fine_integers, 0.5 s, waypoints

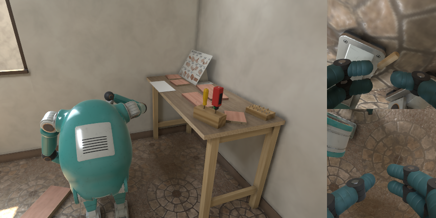R 345 -101 569, -12 6 -99, 92 39 -9, 14, tips 0 -16 145, 12 15 146, -12 15 147. L 152 71 99, -45 -3 -89, 40 -90 -17, 18, tips 0 18 129, 12 -17 130, -12 -17 130. Base. Camera -1079 -56 1325, 87 -29 -41, -31 -95 1
34474,-10137,56874,-16681,-25021,268,1405,0,-1631,14525,1151,1480,14646,-1151,1487,14677,15244,7113,9857,-29054,-6795,6936,1826,0,1836,12947,1151,-1700,13030,-1152,-1700,13030,0,0,0

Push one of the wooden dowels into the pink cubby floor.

34471,-10135,56870,-16678,-25022,270,1460,0,-1642,14523,1151,1539,14685,-1151,1543,14662,15234,7106,9853,-29048,-6791,6932,282,0,1167,12947,1151,-827,13038,-1152,-827,13038,-14,0,0
